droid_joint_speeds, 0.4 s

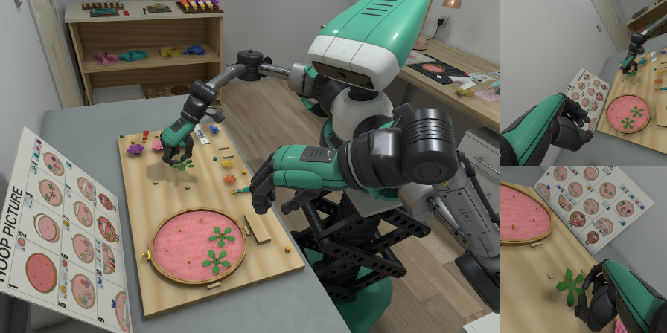R joints 101 49 -83 108 -112 64 -143, 578 -98 881, 0 0 -100, 90 44 0, 3, tips 18 33 107, 19 57 108, 7 44 64, -10 42 57, -22 41 52. L joints 89 88 -27 99 118 -88 -15, 440 382 1157, 20 -16 -97, -77 59 -26, 12, tips 15 -33 125, 21 -60 125, 4 -60 126, -12 -61 122, -28 -63 109. Torso joints 149. Base. Camera 583 724 1504, -21 -76 -61, -97 22 6

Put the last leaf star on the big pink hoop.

[0.09, -0.61, -0.09, -0.12, -0.21, 0.20, 0.50, 1.00, 0.000, 0.000, 0.000, 0.000, 0.000, 0.000, 0.000, 0.000, 0.000, -0.002, 0.003, -0.003, -0.001, 0.002, -0.002, 0.01, 0.00, 0.01, 0.00, 0.00, -0.01, 0.01, 0.87, 0.000, 0.000, 0.000, 0.000, 0.000, 0.000, 0.000, 0.000, 0.000, 0.000, 0.000, 0.000, 0.000, 0.000, 0.000, -0.002, 0.000, 0.000, 0.000]
